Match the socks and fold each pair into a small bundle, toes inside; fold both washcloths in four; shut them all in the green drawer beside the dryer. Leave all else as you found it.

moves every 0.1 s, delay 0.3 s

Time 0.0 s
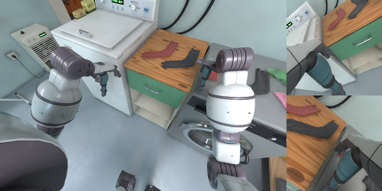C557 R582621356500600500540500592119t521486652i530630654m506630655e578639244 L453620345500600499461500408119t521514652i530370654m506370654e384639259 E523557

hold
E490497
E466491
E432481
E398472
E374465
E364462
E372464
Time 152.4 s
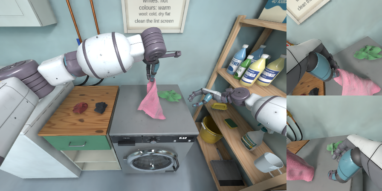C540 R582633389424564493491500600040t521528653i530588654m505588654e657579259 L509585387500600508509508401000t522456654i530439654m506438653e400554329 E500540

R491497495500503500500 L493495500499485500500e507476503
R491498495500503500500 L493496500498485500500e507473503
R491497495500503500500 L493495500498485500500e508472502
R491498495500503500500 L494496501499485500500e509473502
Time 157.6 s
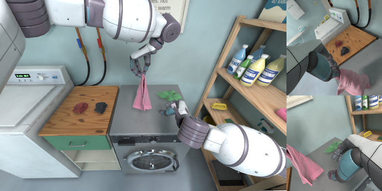C540 R525614355448561560575500566040t521528653i530588654m505588654e641605267 L494579387500600500600500491000t522456654i530439654m506439653e426501328 E500540

R478501499501510499500
R485501500500508499500
R485500500500506500500e467517507
R482499500501505500500e454540486
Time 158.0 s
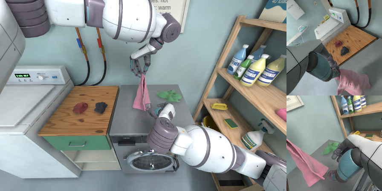C541 R513614354462559571588500547040t521528653i530588654m505588654e616623282 L494579387500600500600500491000t522456654i530439654m506439653e426501327 E500540

R482500501501507500500e435560465
R480503501501511500500e418565458
R476501503502513500500e414550465
R476500504502512500500e426532475
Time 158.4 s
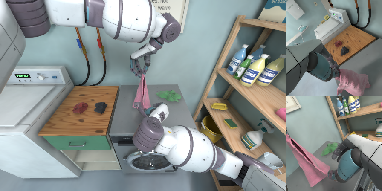C541 R507614354468559574592500540040t521528653i530588654m506588654e600631284 L494579387500600500600500490000t522456654i530439654m506439653e426501327 E500540

R481500504502509500500e445519483
R490501503501505500500e470509490
R497502501501502500500
hold
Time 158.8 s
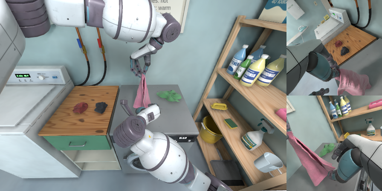C540 R499614356480558579597500525040t521528653i530588654m506588654e569652271 L494579387500600500600500491000t522456654i530439654m506439653e426501328 E500540

hold
hold
hold
hold
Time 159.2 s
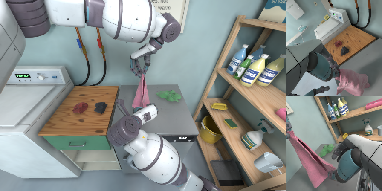C540 R497614356482557580598500522040t521528653i530588654m505588654e561654268 L494579387500600500600500490000t522456654i530439654m506439653e426501328 E500540

hold
hold
hold
hold
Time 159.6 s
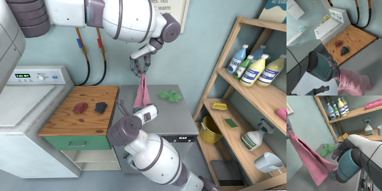C540 R498614356482557580598500522040t521528653i530588654m505588654e562654268 L494579387500600500600500491000t522456654i530439654m506439653e426501328 E500540

hold
hold
hold
hold
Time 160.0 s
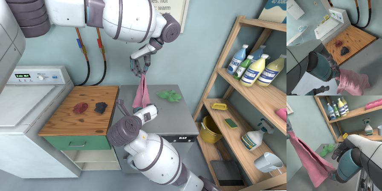C540 R498614356482557580598500522040t521528653i530588654m505588654e562654268 L494579387500600500600500490000t522456654i530439654m506439653e426501328 E500540

hold
hold
hold
R500502503
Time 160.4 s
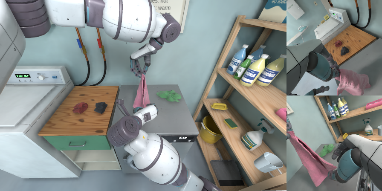C540 R498614356482557580598500522040t521528653i530588654m505588654e562654268 L494579387500600500600500490000t522456654i530439654m506439653e426501328 E500540

R500505507
R499508513
R499510516
R499511518e501499503
R499511517e501499504
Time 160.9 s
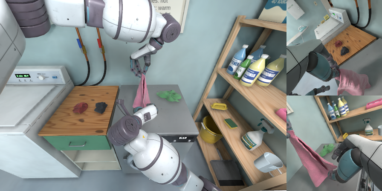C540 R497615358482557580598500522040t521528653i530588654m505588654e562654268 L494579387500600500600500490000t522456654i530439654m506439653e426501328 E500540

R499509514e501499503
R499507510e500499501
R500503506
hold
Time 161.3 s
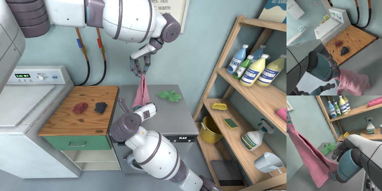C540 R497619364482557580598500522040t521528653i530588654m505588654e562654269 L494579387500600500600500490000t522456654i530439654m506439653e426501327 E500540

hold
hold
hold
Rt500501500
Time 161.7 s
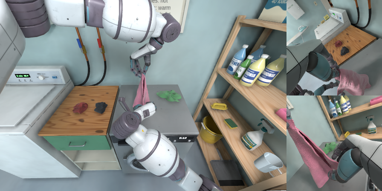C540 R497621367482557580598500522040t521528653i530588654m505588654e562653269 L494579387500600500600500491000t522456654i530439654m506439653e426501328 E500540

Rt500505500i500497500m500496500
hold
Rt500505500i500497500m500496500
Rt500504500i500497500m500496500
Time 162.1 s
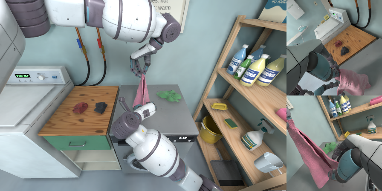C540 R497621367482557580598500522040t521528653i530588654m505588654e562653269 L494579387500600500600500490000t522456654i530439654m506439653e426501327 E500540

Rt500503500i500497500m500496500
Rt500503500i500497500m500496500
Rt500503500i500497500m500496500
Rt500504500i500497500m500496500
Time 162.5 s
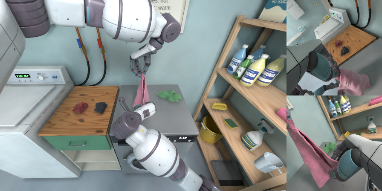C540 R497621367482557580598500522030t521534653i530585654m506584654e562653269 L494579387500600500600500490000t522456654i530439654m506439653e426501327 E500540

Rt500504500i500497500m500496500
Rt500504500i500497500m500495500
Rt500504500i500497500m500495500
Rt500504500i500497500m500495500
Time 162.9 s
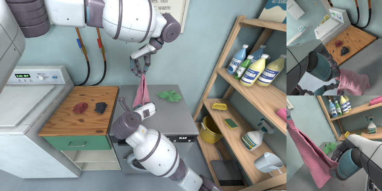C540 R497621367482557580598500522022t522537653i530581654m506579654e562653269 L494579387500600500600500490000t522456654i530439654m506439653e426501327 E500540

Rt500504500i500497500m500495500
Rt500504500i500496500m500495500
Rt500504500m500495500
Rt499504500i500496500m500495500
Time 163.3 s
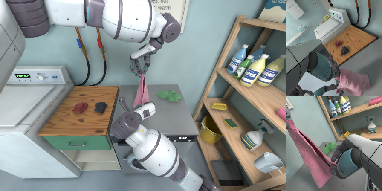C540 R497621367482557580598500522013t522542653i530577654m506573654e562653269 L494579387500600500600500490000t522456654i530439654m506439653e426501327 E500540

Rt499504500i500496500m500495500
Rt500504500i500496500m500495500
Rt500506500i500495500m500494500
Rt500502499i500495500
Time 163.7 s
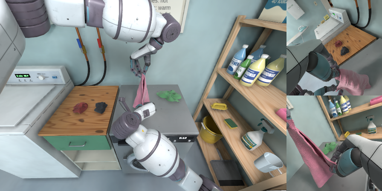C540 R497621367482557580598500522004t522546653i530573654m506567655e562653269 L494579387500600500600500490000t522456654i530439654m506439653e426501327 E500540

Ri500494500
Ri500493499
Ri500492499
Rt500507498i500494498m501497498
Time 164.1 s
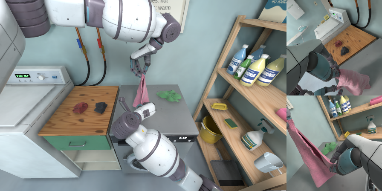C540 R497621367482557580598500522002t521546655i530570655m505564656e562653269 L494579387500600500600500490000t522456654i530439654m506439653e426501327 E500540

Rt501518495i499490496m501494497
Rt503528490i499485493m501491495
Rt504533488i499481492m501489494
hold
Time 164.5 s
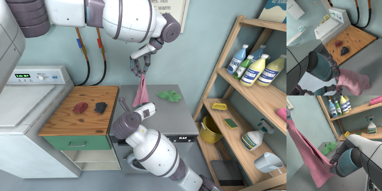C540 R497621367482557580598500522001t521543654i530565656m505562656e562653269 L494579387500600500600500490000t522456654i530439654m506439653e426501327 E500540

hold
hold
hold
hold
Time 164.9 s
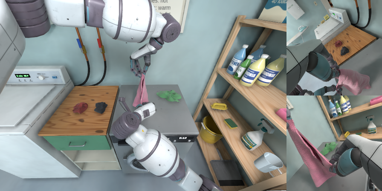C540 R497621367482557580598500522000t521545654i532565655m505562656e562653269 L494579387500600500600500490000t522456654i530439654m506439653e426501327 E500540

hold
hold
hold
hold
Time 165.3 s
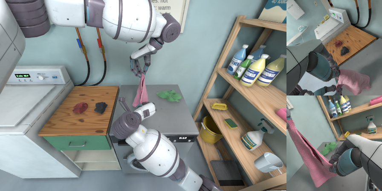C540 R497621367482557580598500522000t521545654i532565655m506562656e562653269 L494579387500600500600500490000t522456654i530439654m506439653e426501327 E500540

hold
hold
hold
hold
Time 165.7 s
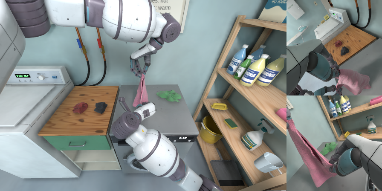C540 R497621367482557580598500522000t521545654i532565655m506562656e562653269 L494579387500600500600500490000t522456654i530439654m506439653e426501327 E500540

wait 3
R501499499499499500500 L499500500500502500500e500495498
R502497498498497500500 L498500501500505500500e500488495
R504495496498494499500 L497499501501508500500e499484493
R506494495497493498500 L497499501501511500500
R508493495497491498500t503532487 L496500501500513500500
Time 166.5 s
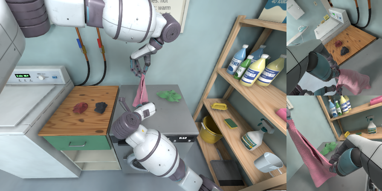C540 R497621367482558580597500523000t521545654i532565655m506562656e562653269 L493579387500600500599500490000t522456654i530439654m506439653e426501327 E500540

R507492496496490498500 L495501502500514500500e486495495
R507491497496490498500e511501496 L494501502500515500500e486494494
R508490498496490498500e503504492 L495500502500515500500
R508491498496490498500e506502492 L495500501500515500500
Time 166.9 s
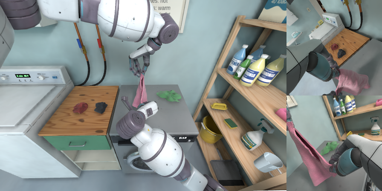C540 R499619366476561575595499531000t521545654i532564655m506562655e567653269 L492579388500600500597500476000t522456654i530439654m506439653e424497325 E500540

R509491498496489498500 L494501501500515499500
R510489500496490498500 L494500501501515499500
R510491501496490498500 L494501501500515500500
R508492501496490498500 L494502500500515500500e479505496
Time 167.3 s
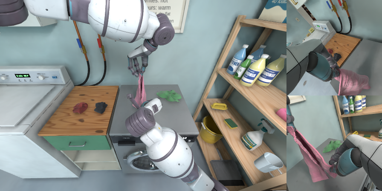C540 R502616364467566567589499545000t521545654i532564655m506562655e570653267 L490580388499600500590500456000t522456654i530439654m506439653e418495323 E500540

R509491501496490498500 L494500501500515500500e477507496
R509491502496490498500 L494502500501515499500e477506495
R509490502496489497500 L493501500501515500500
R511489503496488496500 L494500499500515500500
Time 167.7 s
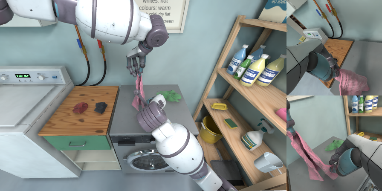C540 R505612364460571558582499557000t521545654i532563655m506562655e577651269 L488580389500600500579500438000t521456654i530439654m506439653e411495321 E500540

R511490504496487495500e524484512 L494501499500515500500
R512491506496487494500e532478515 L494503499500514499500
R512490507496487494500e532476516 L493503499500514499500
R513490508496487494500 L492503499500514499500
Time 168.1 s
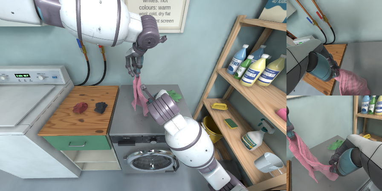C540 R508608364455576548572499569000t521545654i532563655m506562655e583647272 L485580389499600500564501423000t521456654i530439654m506439653e402496318 E500540

R512490509496486494500 L492504498500514500500
R512489510496486494500 L491503498500514500500
R511489510496487494500 L493502499500514500500
R511490511496487494500 L492503499500514499500
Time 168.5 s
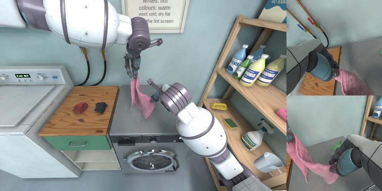C540 R513605366455582535559498581000t521545654i532563655m506562655e594639278 L483582389500600500547500412000t521455654i530439654m506440653e394498316 E500540

R510490511496487494500 L493503499500514499500e480505490
R509490511496487494500 L492504499500514499500e482504490
R507490510497487494500 L493504498500514500500
R505491510498487493500 L494504498500512500500
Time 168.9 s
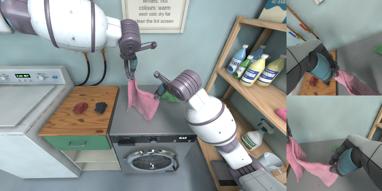C540 R517601369457587522542498591000t521545654i532563655m506562655e601632284 L480583388500600500529500404000t521455654i530439654m506440653e386501313 E500540

R505491510499487492500 L494504498500510500500
R504490511499488491500 L494504499500508499500
R504491511499488491500 L493504498500508499500
R502491512500488491500 L494504498500508499500
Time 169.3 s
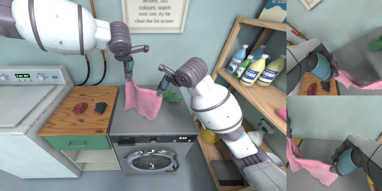C540 R521598373462592511525499597000t521545654i532563655m506562655e605624289 L477584387500600500511500401000t521455654i530439654m506440653e379503309 E500540

R502491513500488491500 L494505498500508500500
R501491513500488491500 L495506498500508500500
R501491514500488491500 L495506498500508500500
R500492513500489492500 L495505498500508500500
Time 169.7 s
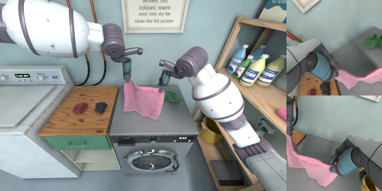C541 R523594377473596504508498600000t521545654i532563655m506562655e607616296 L474586387500600500500500400000t521455654i530439654m506440653e373506306 E500540

R500492512499490493500 L496504498500507499500
R500494509500492495500 L497503498500505499500e494501495
R499496506500494496500 L497502499500504500500
R500498503
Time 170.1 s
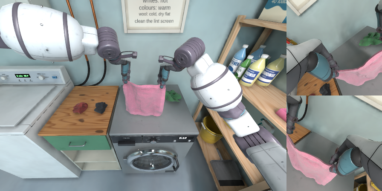C540 R523591382485599500492499600000t521545654i532563655m506562655e607608302 L472588386500600500488500401000t520455654i530439654m506440653e370508304 E500540

L500501500
hold
hold
L500499500
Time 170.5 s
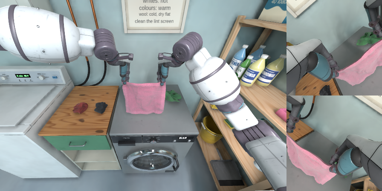C540 R523589385491600498483500599000t521545654i532563655m506562655e607604305 L471589386500600500483500402000t520455654i530439654m506440653e368509303 E500540

hold
hold
L501499500
hold
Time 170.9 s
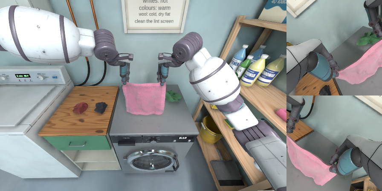C541 R523589385491600498483500599000t521545654i532563655m506562655e607604305 L471590386500600500483500402000t520455654i530439654m506440653e368509303 E500540

hold
hold
hold
hold
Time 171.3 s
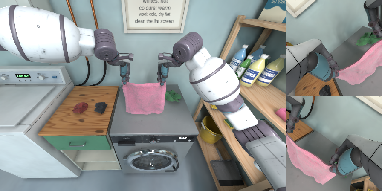C540 R523589385491600499483500599000t521545654i532563655m506562655e607604305 L472589386500600500483500402000t520455654i530439654m506440653e368509303 E500540

hold
hold
hold
hold
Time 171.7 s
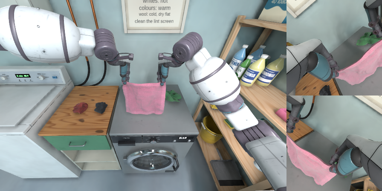C540 R523589385491600499483500599000t521545654i532563655m506562655e607604305 L472589386500600500483500402000t520455654i530439654m506440653e368509303 E500540

hold
hold
hold
hold
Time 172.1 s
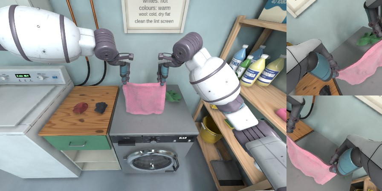C540 R523589385491600499483500599000t521545654i532563655m506562655e607604305 L472589386500600500483500402000t520455654i530439654m506440653e368509303 E500540

hold
hold
hold
hold
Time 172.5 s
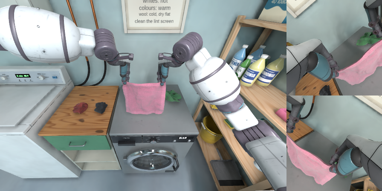C540 R523589385491600499483500599000t521545654i532563655m506562655e607604305 L472589386500600500483500402000t520455654i530439654m506440653e368509303 E500540

hold
hold
hold
hold
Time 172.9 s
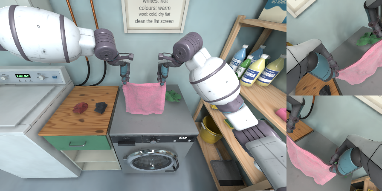C540 R523589385491600499483500599000t521545654i532563655m506562655e607604305 L472589386500600500483500402000t520455654i530439654m506440653e368509303 E500540

R497499505500500499500 L496499505
R493499511 L492499511
R488499519500500498500 L487499519
R484500524501500497500 L484500524
R483499530501500497500 L482499530e500504502
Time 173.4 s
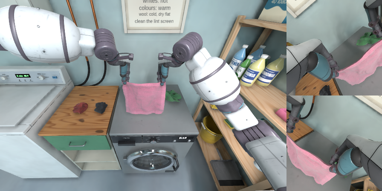C540 R523589386491600499483500599000t521545654i532563655m506562655e606604306 L471589386500600500483500402000t520455654i530439654m506440653e368509303 E500540

R483499533501500497500e481486519 L482499532e502503503
R485499534501500497500 L484500534e505504506
R488498534502500497500 L486499535e506505507
R490500535501500498500 L490500535e510504510
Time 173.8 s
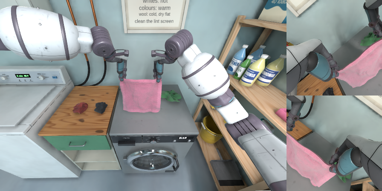C540 R518589395495600499483500599000t521545654i532563655m506562655e599601312 L466589395500600500483500402000t520455654i530439654m506440653e367511303 E500540

R492502536501500498500 L491501535e512505512
R494503536 L494503536e514505513
R496505536 L494506536
R496509534 L496508534
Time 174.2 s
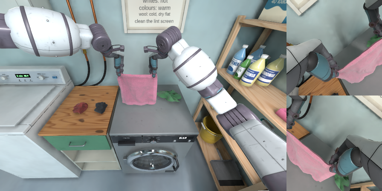C540 R513589409499600499483501599000t521545654i532563655m506562655e591595319 L460588409500600499483499402000t520455654i530439654m506440653e370512306 E500540

R497509530 L496508530
R497508524 L497507524
R498505517 L497505517
R499502509 L499503508
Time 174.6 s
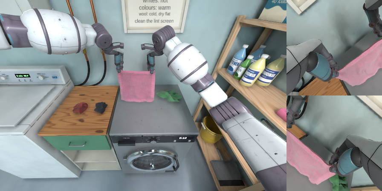C540 R511590423500600499483501599000t521545654i532563655m506562655e584590323 L458590423500600499483499402000t520455654i530439654m506440653e376515312 E500540

hold
L500500499
hold
hold
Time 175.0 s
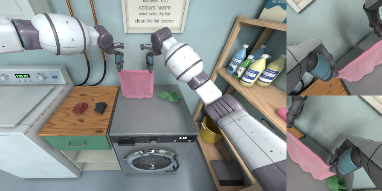C541 R509593430500600499483501599000t521545654i532563655m506562655e580589325 L457593430500600500483500402000t520455654i530439654m506440653e380519315 E500540

hold
hold
L500501501e502497500
hold
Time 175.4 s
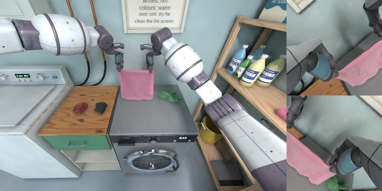C540 R510593430500600500483500599000t521545654i532563655m506562655e580589325 L457593430500600500483500402000t520455654i530439654m506440653e380519316 E500540

hold
hold
hold
hold
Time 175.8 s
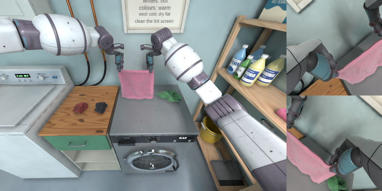C541 R510593431500600500483500599000t521545654i532563655m506562655e580589325 L457593431500600500483500402000t520455654i530439654m506440653e381518316 E500540

R500503498 L500503498
R500508494 L500507494
R500513490 L500513490
R500516488 L500515488
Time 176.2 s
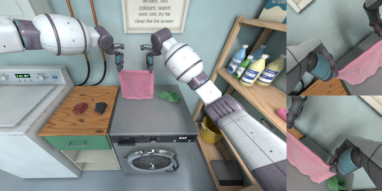C541 R510593431500600500483500599000t521545654i532563655m506562655e580589325 L457593431500600500483500402000t520455654i530439654m506440653e381518316 E500540

R500518485 L500518485
R501519483 L500519483
R501519481 L500519481e490503494
R500518480 L500518480e491501494
